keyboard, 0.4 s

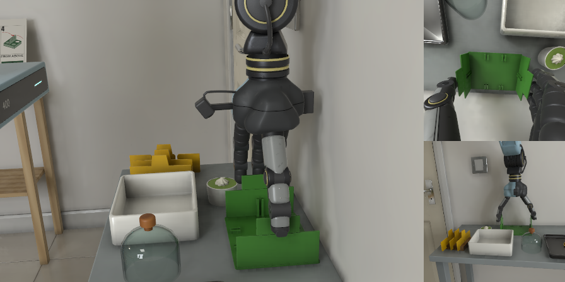R 72 303 651, 0 100 0, -7 0 100, 152, tips 0 -90 176, 30 87 178, 0 87 178, -30 87 178. Camera 384, -1 32 95, 100 4 0

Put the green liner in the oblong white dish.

> x15 thumb 0 5 3 index 0 -1 1 middle 0 -1 1 ring 0 -1 1
